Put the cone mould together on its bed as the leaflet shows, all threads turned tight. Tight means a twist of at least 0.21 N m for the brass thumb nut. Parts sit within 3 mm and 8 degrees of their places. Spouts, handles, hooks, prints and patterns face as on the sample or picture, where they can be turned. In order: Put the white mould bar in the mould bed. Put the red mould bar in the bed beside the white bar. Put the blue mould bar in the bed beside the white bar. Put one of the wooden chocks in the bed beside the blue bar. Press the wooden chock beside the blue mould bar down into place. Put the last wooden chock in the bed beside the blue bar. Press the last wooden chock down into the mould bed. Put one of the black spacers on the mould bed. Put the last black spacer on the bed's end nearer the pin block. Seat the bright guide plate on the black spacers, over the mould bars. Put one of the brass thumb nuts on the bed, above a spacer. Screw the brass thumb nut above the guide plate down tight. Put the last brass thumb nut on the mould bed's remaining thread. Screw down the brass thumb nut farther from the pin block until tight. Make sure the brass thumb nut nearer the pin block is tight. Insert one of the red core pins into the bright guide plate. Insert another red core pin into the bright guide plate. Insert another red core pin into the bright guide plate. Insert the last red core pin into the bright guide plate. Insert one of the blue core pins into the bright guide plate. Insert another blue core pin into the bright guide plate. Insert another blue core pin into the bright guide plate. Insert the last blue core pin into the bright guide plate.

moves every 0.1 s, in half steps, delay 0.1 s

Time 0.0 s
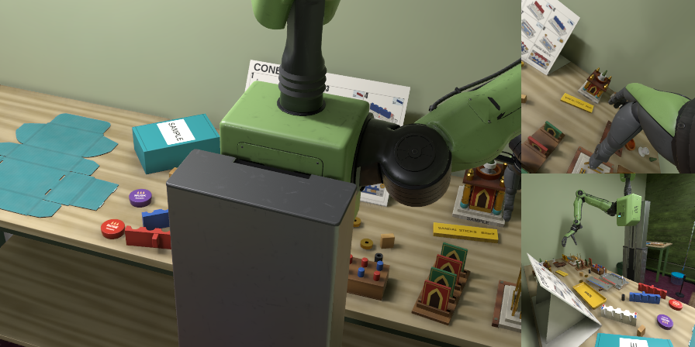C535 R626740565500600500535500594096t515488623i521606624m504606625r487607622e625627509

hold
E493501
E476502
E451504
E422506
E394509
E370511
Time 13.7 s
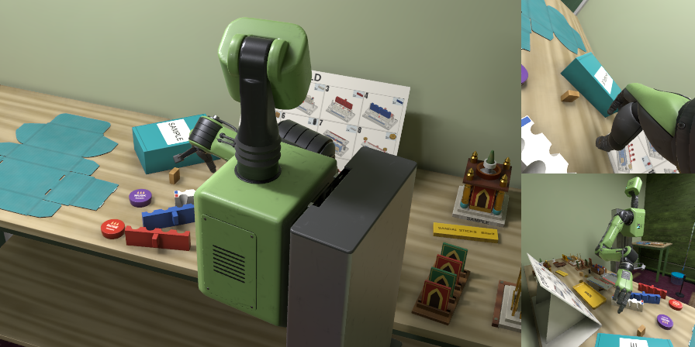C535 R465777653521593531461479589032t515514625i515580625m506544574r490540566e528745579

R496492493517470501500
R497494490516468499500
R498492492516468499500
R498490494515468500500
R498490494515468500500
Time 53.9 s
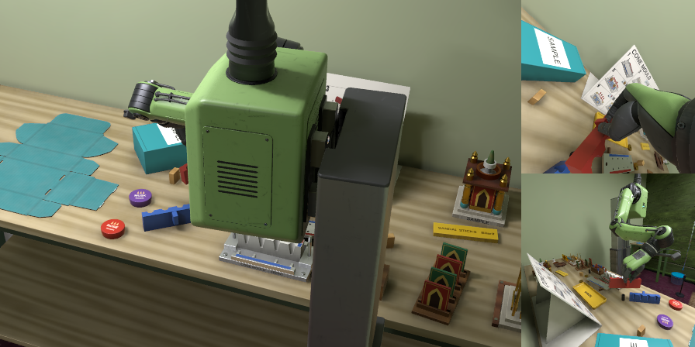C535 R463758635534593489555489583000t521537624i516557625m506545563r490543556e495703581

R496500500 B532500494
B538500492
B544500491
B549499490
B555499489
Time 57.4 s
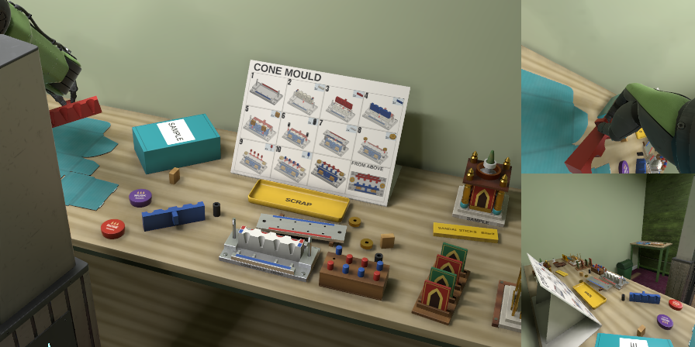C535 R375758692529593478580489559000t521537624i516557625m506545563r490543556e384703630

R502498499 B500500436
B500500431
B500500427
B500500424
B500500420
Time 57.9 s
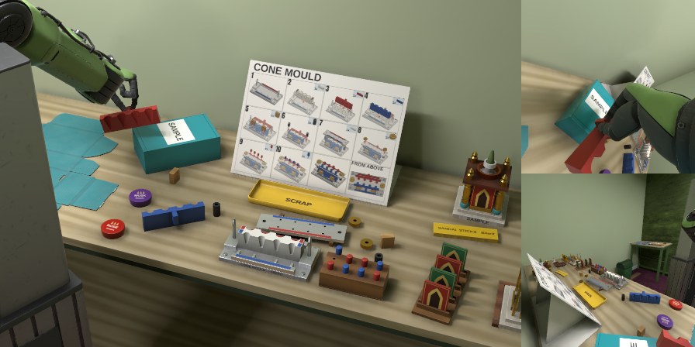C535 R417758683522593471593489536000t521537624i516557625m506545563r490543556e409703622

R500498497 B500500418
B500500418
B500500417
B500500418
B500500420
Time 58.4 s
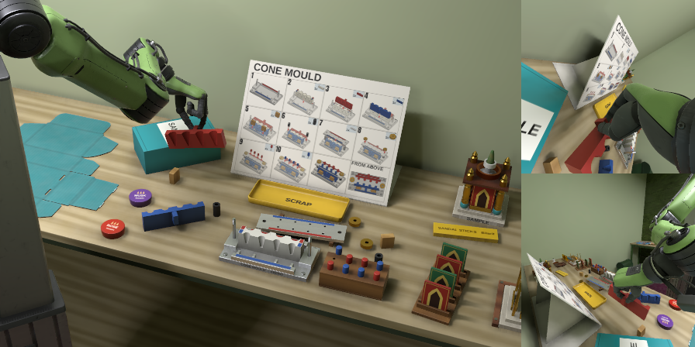C535 R462758658512593466599489506000t521537624i516557625m506545563r490543556e435703602

B500500422
B500500427
B500500431
B500500436
B500500442
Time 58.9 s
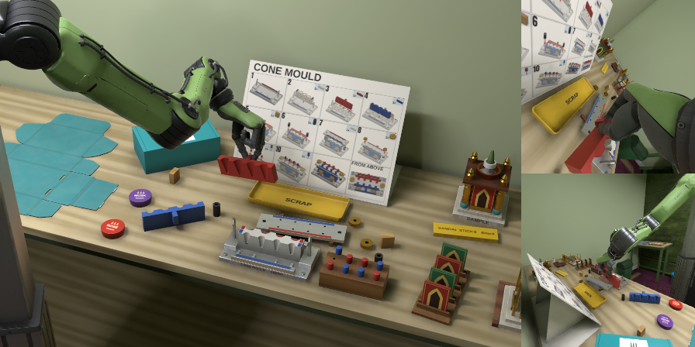C535 R494758625502593464597489478000t521537624i516557625m506545563r490543556e454703578

B500500449
R498498501 B500500455
B500500463
B500500471
B500500480
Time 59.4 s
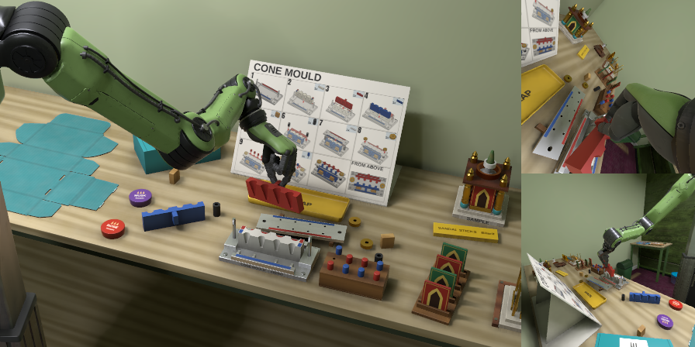C535 R509758601496593464592489462000t521537624i516557625m506545563r490543556e462703560

B500500488
R498498502
hold
hold
hold
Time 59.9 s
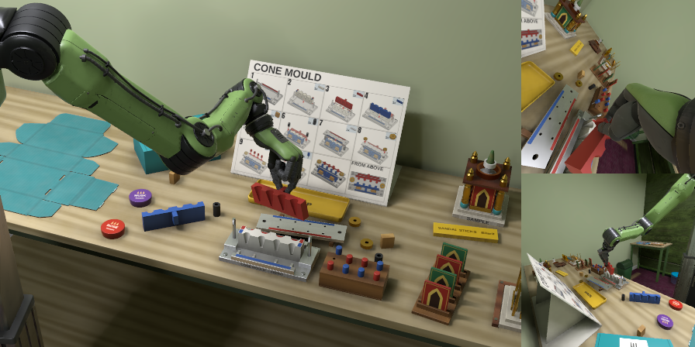C535 R511758596495593464591489459000t521537624i516557625m506545563r490543556e463703556

hold
R500502500
R500512500e500514500
R498528500e500530500
R498540502e500540500
R500544502e500544502
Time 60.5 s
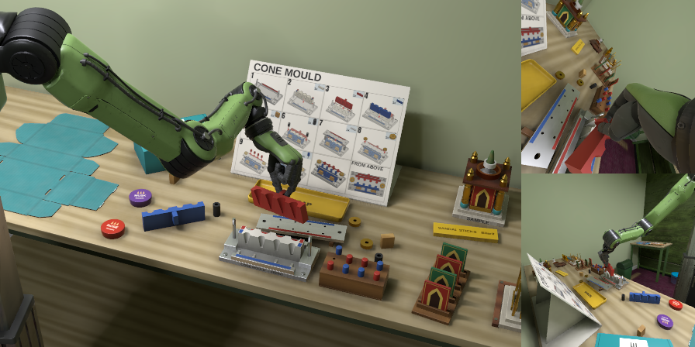C535 R511761596495593464591489459000t521537624i516557625m506545563r490543556e463707556

R500538502e502542500
R500524500e502528500
R500506500
hold
hold
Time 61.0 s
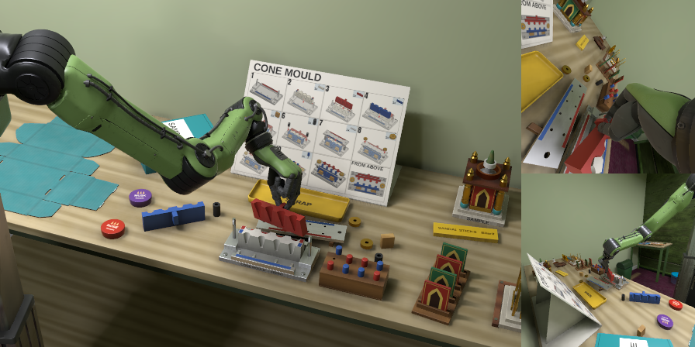C535 R511770597495593464591489459000t521537624i516557625m506545563r490543556e463715556

hold
hold
R500492500e500490500
R498474500e500474500
R498458500e500460500
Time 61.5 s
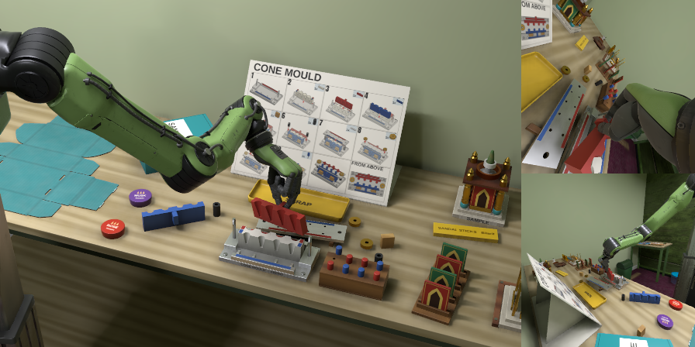C535 R511768597495593464591489459000t521537624i516557625m506545563r490543556e463714556

R498450500e502456500
R500448498e502456500
R500454500e500456500
R500468500e498460500
R498484500e498478500
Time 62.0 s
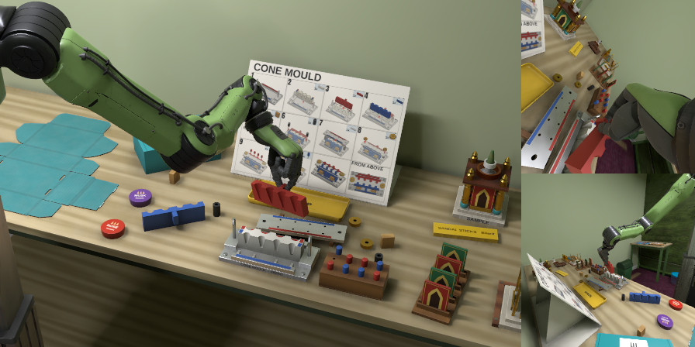C535 R511755597495593464591489459000t521537624i516557625m506545563r490543556e463703556

R498496500
hold
hold
hold
R500508500500494502500
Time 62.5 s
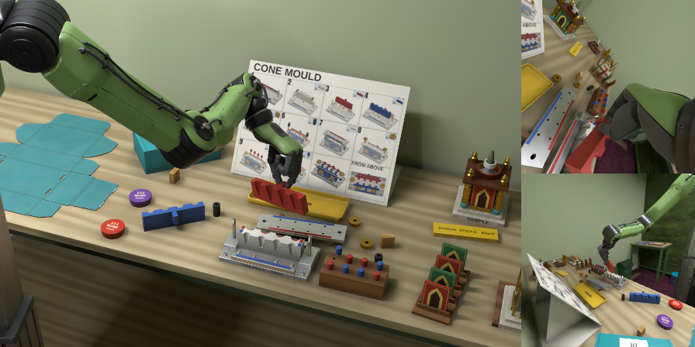C535 R511755597495593464591489459000t521537624i516557625m506545563r490543556e463700556

R498518502497486506500
R496526501496482510500
R496528501496480510500
R495530503496478510500
R495532503498478510500
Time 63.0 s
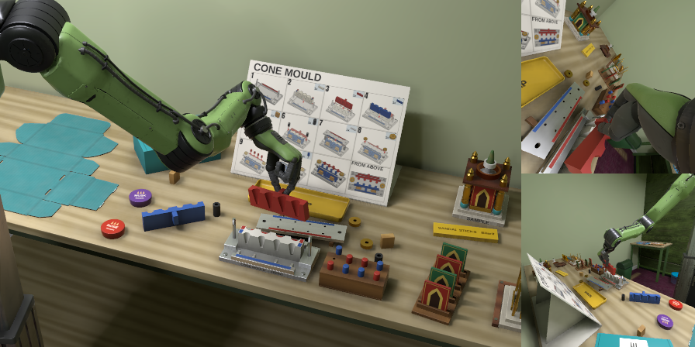C535 R510761597494592461596495473000t521537624i516557625m506545563r490543556e462701555

R495530503498478510500
R495530503496478510500
R495528503497480508500
R496528501499482508500
R498532502501488506500
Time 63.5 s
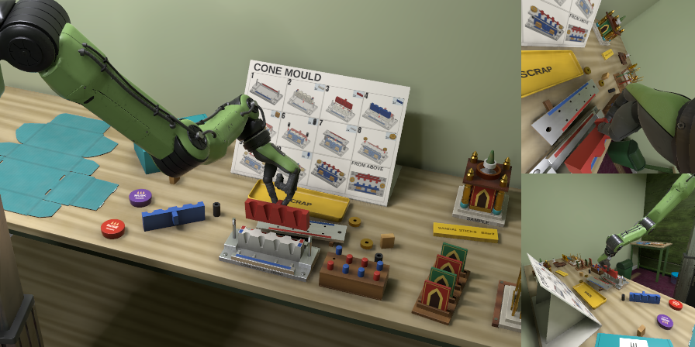C535 R510769597494590458600503492000t521537624i516557625m506545563r490543556e460703554

R500538500503496505500
R500540498506500503500
R500534498506500503500
R499520496
R497506493500500500500
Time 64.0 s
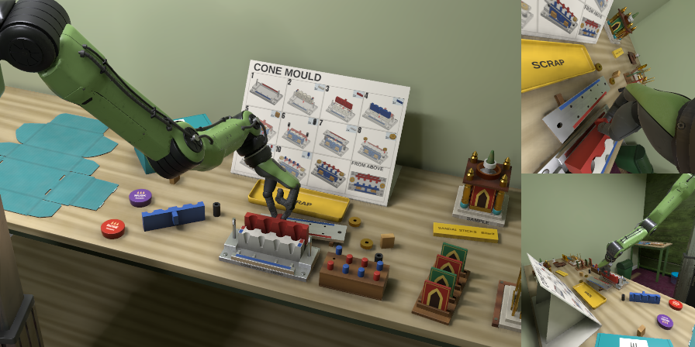C535 R509779597492591460600507496000t521537624i516557625m506545563r490543556e457705555

R495500493498500500500
R495500493
R497502493502500498500
R497504493505500497500
R497504495507500495500
